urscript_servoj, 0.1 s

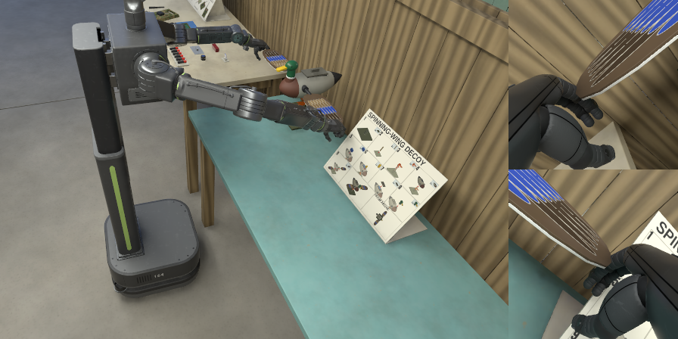R joints 86 34 -119 57 35 -15 79, 745 -277 942, 35 2 -94, 94 5 35, 30, tips 12 18 104, 20 60 105, 6 60 106, -9 34 55, -18 33 49. L joints 45 44 -36 61 45 -33 11, 698 426 942, 34 3 -94, -94 -7 -35, 30, tips 12 -18 105, 20 -60 106, 5 -60 106, -8 -34 55, -18 -33 50. Torso joints 782. Base. Camera -42 -1338 1888, 29 68 -67, 94 -33 8
servoj([1.4951, 0.5971, -2.0834, 0.9988, 0.6027, -0.2602, 1.3858]) # right
rq_move(161) # right
set_thumb([0.012, 0.018, 0.104]) # right
set_index([0.020, 0.060, 0.105]) # right
set_middle([0.006, 0.060, 0.106]) # right
set_ring([-0.009, 0.034, 0.055]) # right
set_little([-0.018, 0.033, 0.049]) # right
servoj([0.7855, 0.7723, -0.6357, 1.0618, 0.7888, -0.5724, 0.1970]) # left
rq_move(161) # left
set_thumb([0.012, -0.018, 0.105]) # left
set_index([0.020, -0.060, 0.106]) # left
set_middle([0.005, -0.060, 0.106]) # left
set_ring([-0.008, -0.034, 0.055]) # left
set_little([-0.018, -0.033, 0.050]) # left
set_torso([0.782])
set_base([0.000, 0.000, 0.0000])

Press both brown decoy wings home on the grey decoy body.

servoj([1.5006, 0.5952, -2.0801, 1.0146, 0.5991, -0.2767, 1.3878]) # right
set_thumb([0.013, 0.018, 0.105]) # right
set_little([-0.019, 0.034, 0.049]) # right
servoj([0.7836, 0.7685, -0.6345, 1.0757, 0.7685, -0.5819, 0.2155]) # left
rq_move(160) # left
set_little([-0.018, -0.033, 0.049]) # left
